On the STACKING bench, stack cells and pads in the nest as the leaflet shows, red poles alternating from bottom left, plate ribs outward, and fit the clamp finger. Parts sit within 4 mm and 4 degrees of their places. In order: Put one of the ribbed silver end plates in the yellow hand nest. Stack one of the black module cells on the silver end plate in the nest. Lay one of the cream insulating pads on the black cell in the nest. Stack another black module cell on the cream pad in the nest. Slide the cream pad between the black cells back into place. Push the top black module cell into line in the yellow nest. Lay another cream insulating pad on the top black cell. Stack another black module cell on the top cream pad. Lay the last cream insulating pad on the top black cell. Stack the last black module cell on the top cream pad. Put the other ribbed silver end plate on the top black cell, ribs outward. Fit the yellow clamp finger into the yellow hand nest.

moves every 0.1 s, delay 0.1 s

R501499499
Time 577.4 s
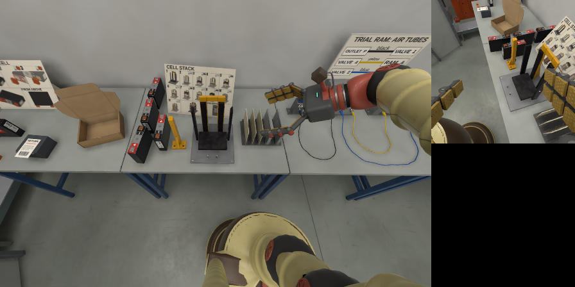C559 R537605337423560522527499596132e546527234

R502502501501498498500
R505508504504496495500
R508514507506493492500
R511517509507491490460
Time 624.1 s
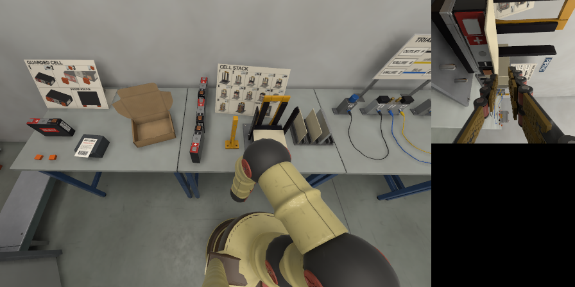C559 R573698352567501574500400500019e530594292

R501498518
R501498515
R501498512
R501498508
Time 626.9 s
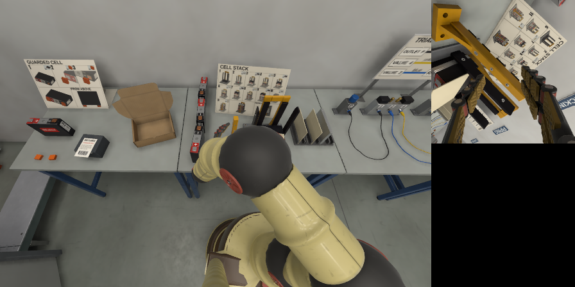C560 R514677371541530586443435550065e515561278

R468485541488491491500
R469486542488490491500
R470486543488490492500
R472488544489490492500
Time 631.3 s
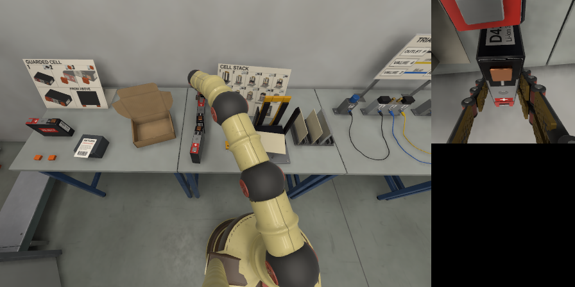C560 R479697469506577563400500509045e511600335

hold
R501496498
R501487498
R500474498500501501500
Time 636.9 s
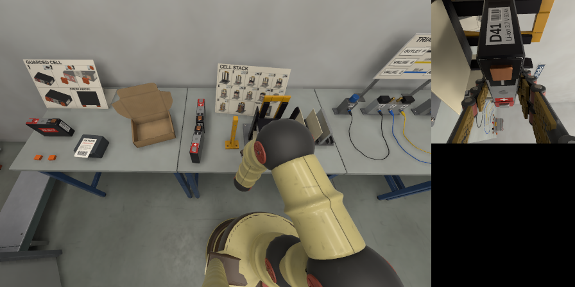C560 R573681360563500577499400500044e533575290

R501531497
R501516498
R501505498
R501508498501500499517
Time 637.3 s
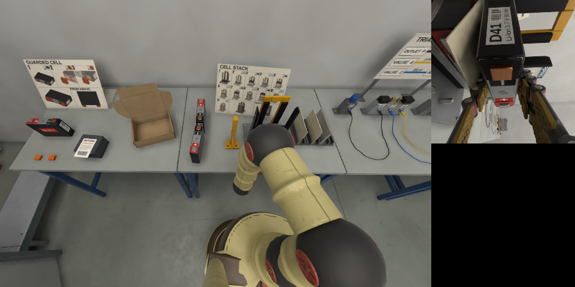C560 R573693360563499577500400498044e531589298

hold
R500507499
hold
hold
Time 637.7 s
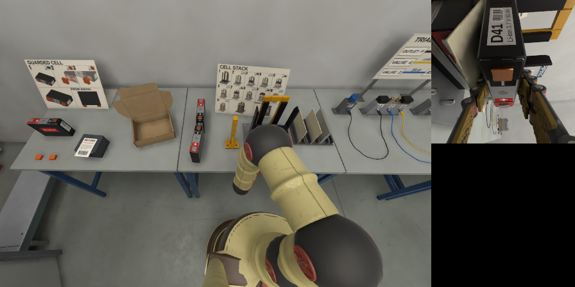C559 R573694362563498577500400497047e531591301

hold
hold
hold
hold
hold
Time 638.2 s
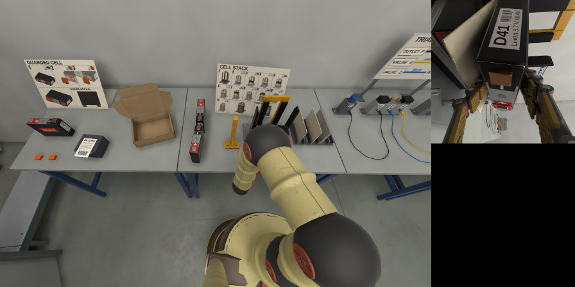C559 R573694361564498577499400497060e531592301

hold
R501500498
R501498498
R501496498
R501496498
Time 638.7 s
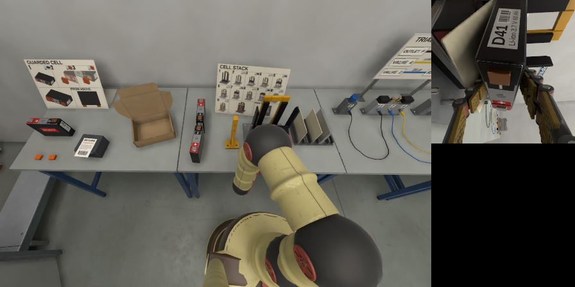C559 R573694361563498577499400498060e531591300

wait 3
R501501499500500500460
R501501499500500500460
R501501499500500500460
hold
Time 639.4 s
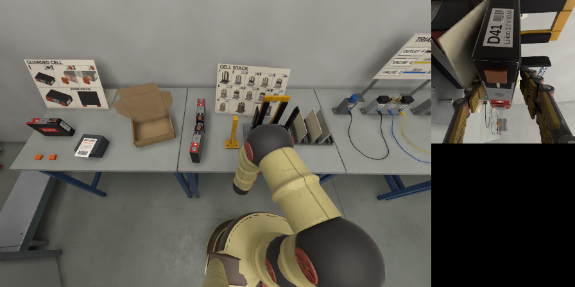C559 R573692361563498578500400498061e531590300

hold
R501501499500501499460
R502500500501501499460
R502499500501500499490
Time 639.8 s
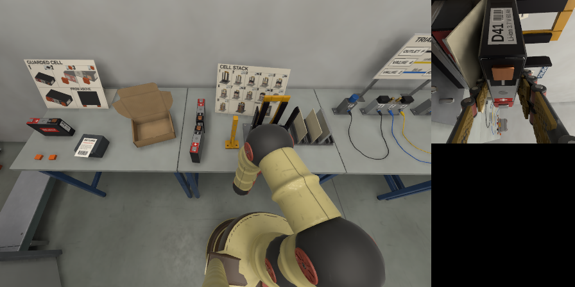C559 R573693361563498577500400498045e531590300

R502499500500500499490
R502499500500500499490
R501498500501500499500
R501496499
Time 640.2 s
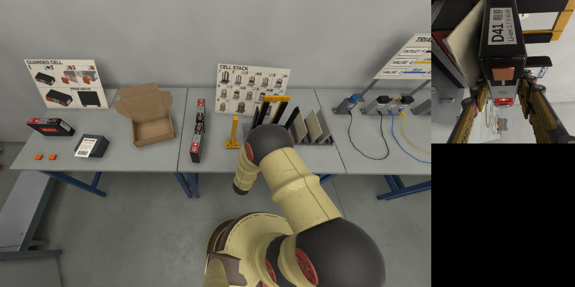C559 R573693361563499577500400499045e531590299

R501493499
R501490499
R501488499
R501486499
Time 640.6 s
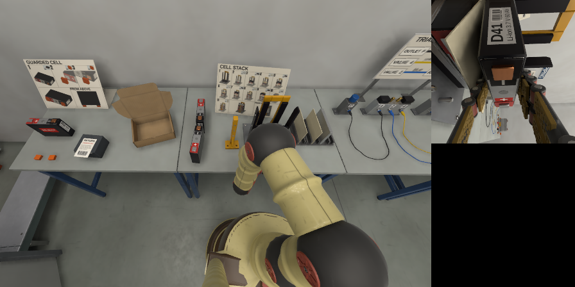C560 R573692360563501578500400501044e531588297

R501488498
R501488499
hold
R501493500505500499500
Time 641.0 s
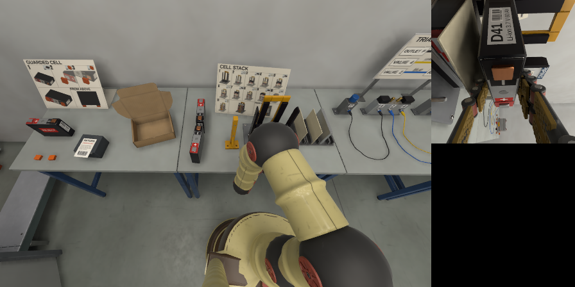C560 R573689360563500578499400501044e532585296

hold
hold
hold
R501495498505500500500
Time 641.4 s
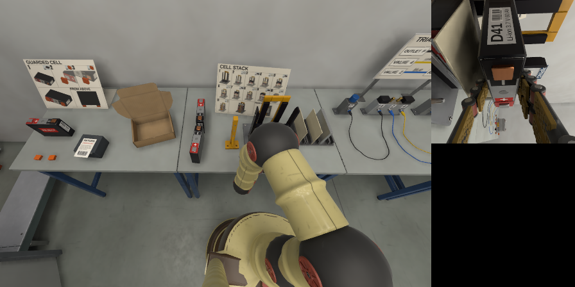C560 R573689360563499578499400500044e532585296

R501495497
R500495491
R500495484504501499500
R503496476
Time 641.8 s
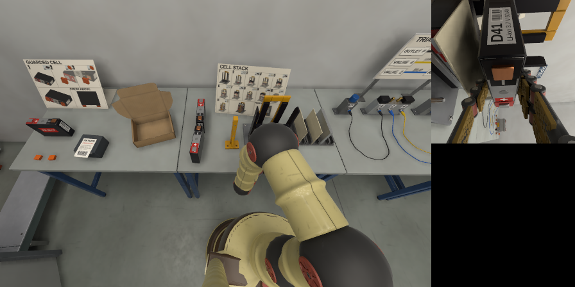C560 R573689358563499578499400499044e531586295

R507497473
R511499474
R512503478
R508506488
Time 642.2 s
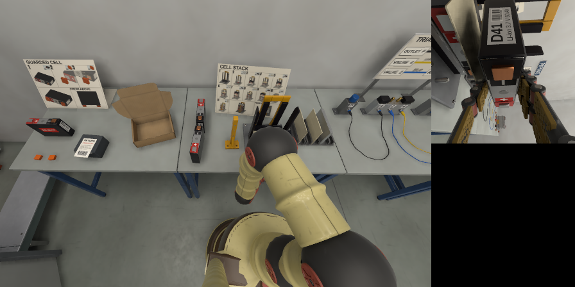C560 R575689348563498577499400498044e531587294

R504507496
R502504502
R501500503
R502497503
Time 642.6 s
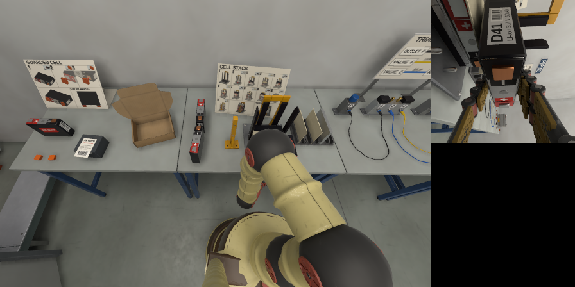C560 R577694346564498577499400498044e532591296

R502495505
R503495506
R503495506
R504496507
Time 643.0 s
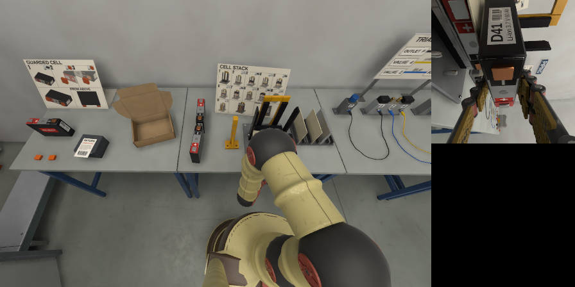C560 R577694348564498577499400498044e533592297

R505495508
R506495508
R506494508
R505495507
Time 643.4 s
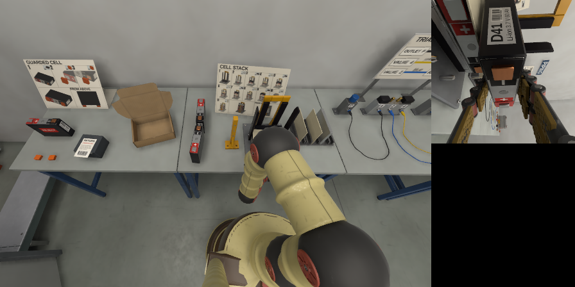C560 R579694352564498577499400498044e535592298

R504495506
R502495502
R498494498
R489495496
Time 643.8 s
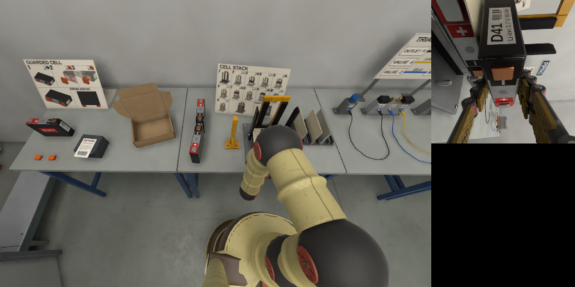C560 R581694355564498577499400498044e537592298

R481495497
R480495499
R485495499
R493496499
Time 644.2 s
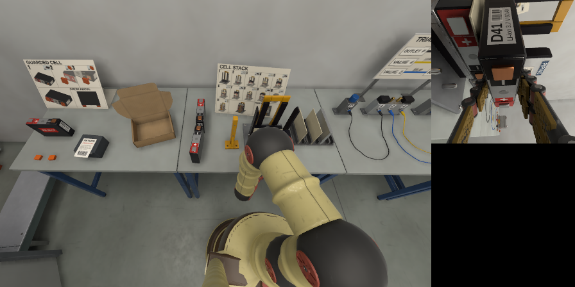C560 R574694354564498577499400498044e531591297

hold
hold
hold
hold
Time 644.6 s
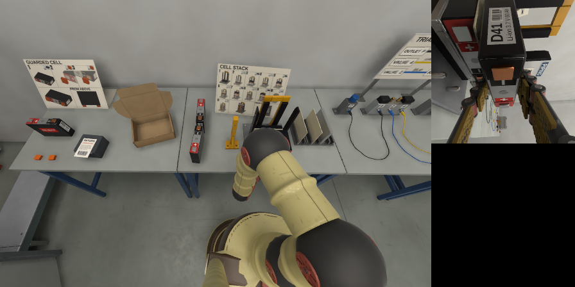C560 R572694354564498577499400498044e529592297

hold
R500494500
R499493500
hold
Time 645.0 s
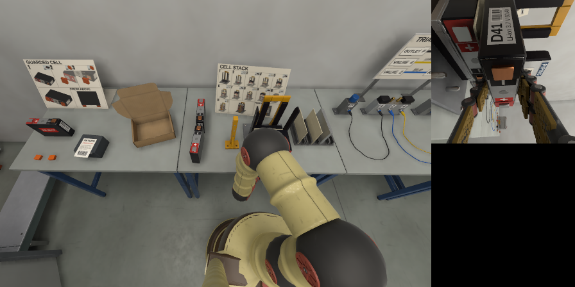C560 R572694354564498577499400498044e529591297

hold
hold
R502496500504499499500
R503497501
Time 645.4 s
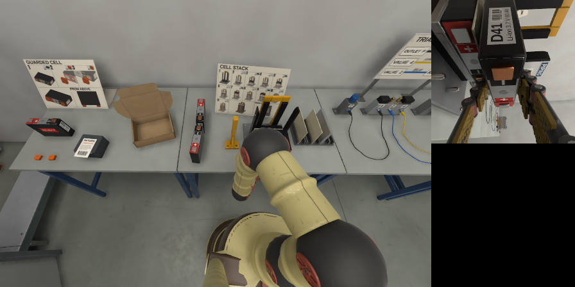C560 R572694354564498577499400498044e529591296

R503497502
R502495504
R500494506
R500494507
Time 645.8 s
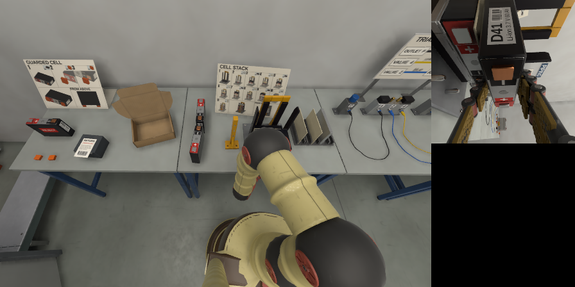C560 R572694355563497578499400498044e530592297

R501495508
R501495508
R501495507
R500494506
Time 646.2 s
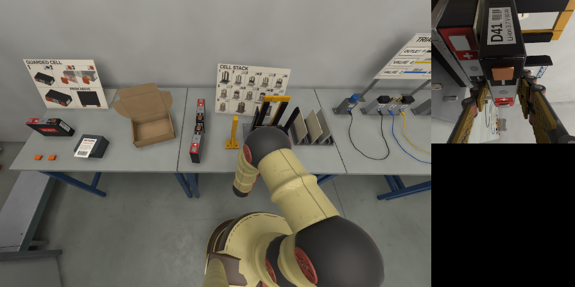C560 R573694359563497578499400498044e531592298

R500494504
R501495502
hold
R501495499
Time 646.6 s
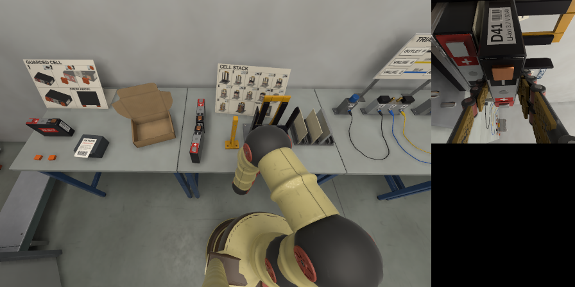C560 R572694361563497578499400498044e531592299

R500494498
R500495497
R501495495
R501495495
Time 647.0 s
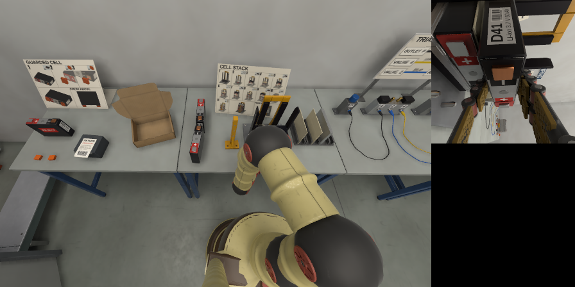C560 R572694361563497578499400498044e531592299

hold
hold
hold
R501495499502500500500
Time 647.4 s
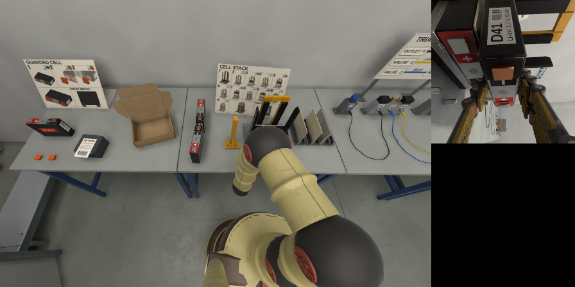C560 R572694360563497578499400498044e531592298

R501496499501500500500
R501497499
R501501499500500500517
hold
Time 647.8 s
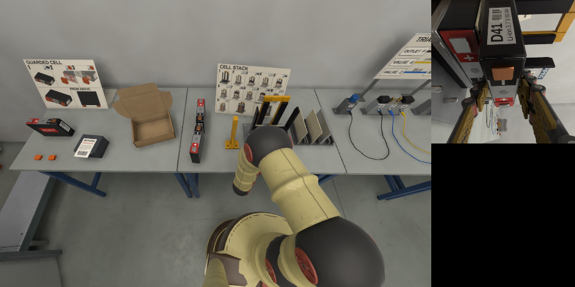C560 R573695360563500578499400500044e531591298

hold
hold
R500499498
hold
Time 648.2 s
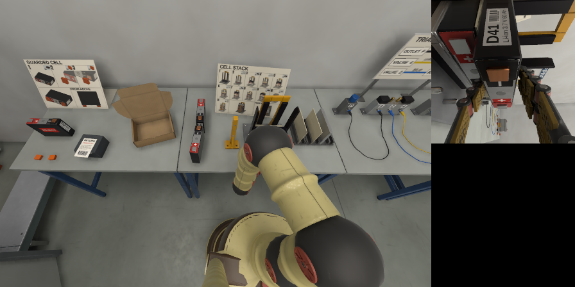C560 R573695361563499578499400500058e531591299

hold
hold
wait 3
R501499499
R502499498
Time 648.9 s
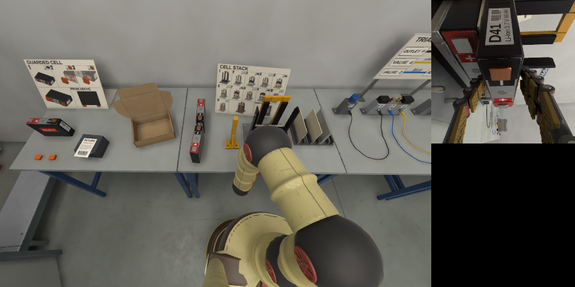C560 R572695361563499578499400500062e531592299

R502499498
hold
hold
R501499490
R501499480
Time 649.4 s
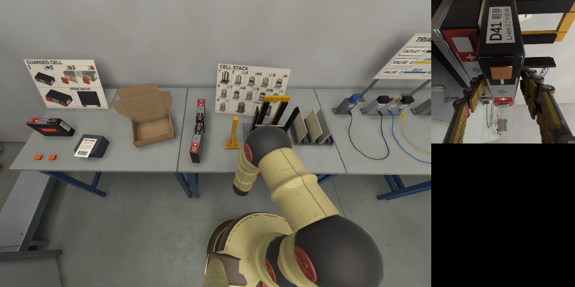C560 R573695360563499578499400500062e531592299

R500498474
R500495474
R501488480
R501480488
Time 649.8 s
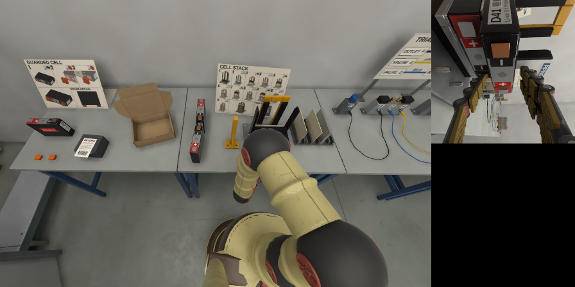C560 R573695351563500578499400500062e529591296

R501481497
R501487503
R501494510
R501498515
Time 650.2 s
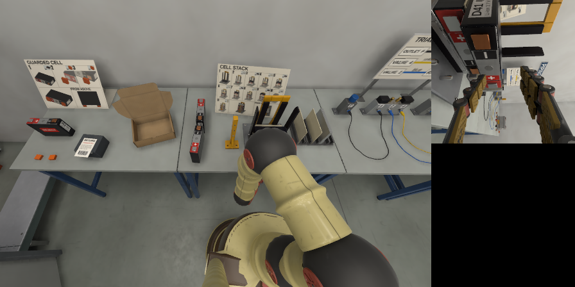C559 R573689349563500578499400500062e530585293

R501499520
R500498525
R500498525
R501499520
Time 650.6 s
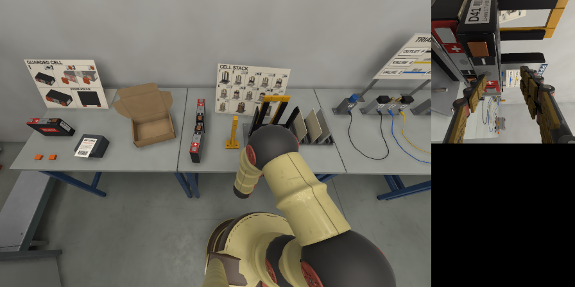C559 R573689358563499578499400500062e531585296

R501498513
R500498508
hold
hold
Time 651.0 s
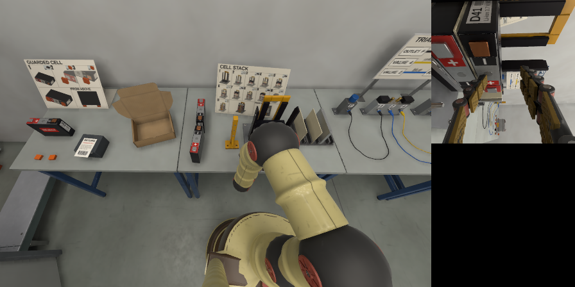C559 R573689363563500577499400501062e532586298

R501498493e499500501
R501497482501499500500
R501498478497496496500
R501498482493493491461
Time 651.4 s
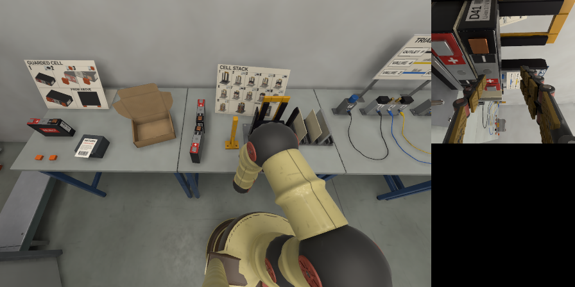C560 R573690360563500578499400501062e532586296

R505496489490492488500
R509495494489491488500
R512494497489491488500
R515493499489491488500
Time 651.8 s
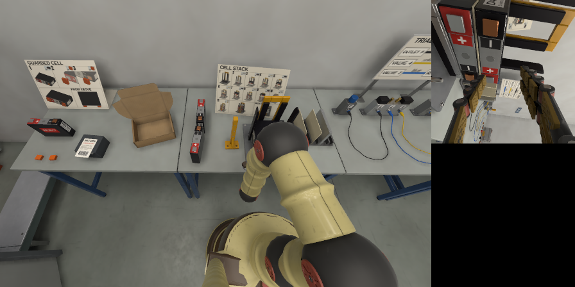C559 R574689356554502584483402513062e537583296

R518492502489490488500
R522491504489490489500
R526490506488490489500
R529489508488490489500
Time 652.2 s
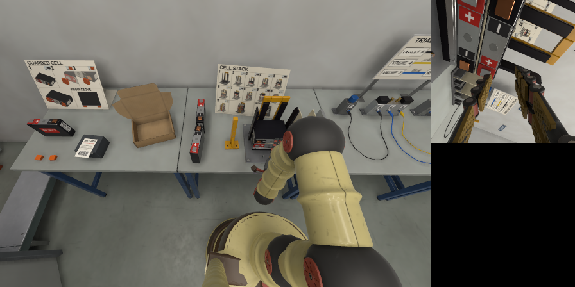C560 R581686357542509590464410525038e552576294

R531488511489490489500
R533488513488490489500
R535488514488490489500
R536488515488490490500
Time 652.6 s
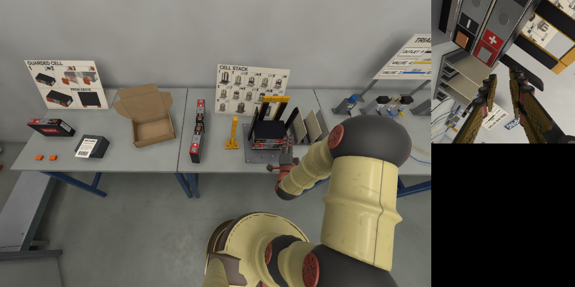C560 R594682362531519593445423533023e568566286

R537488517488490490500
R537488518488490489500
R537489519488489490500
R536490519488489490500
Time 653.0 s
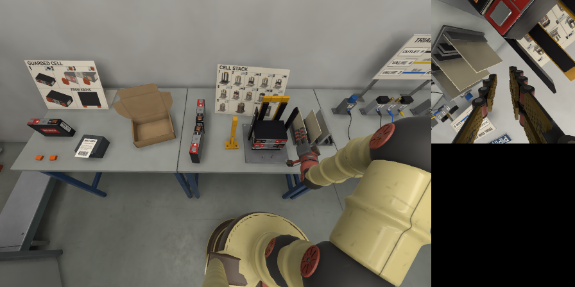C559 R609678369520531593429440536023e576558278

R536491519488489490500
R534492519488489490500
R532493518488490490500
R529495517488489490500
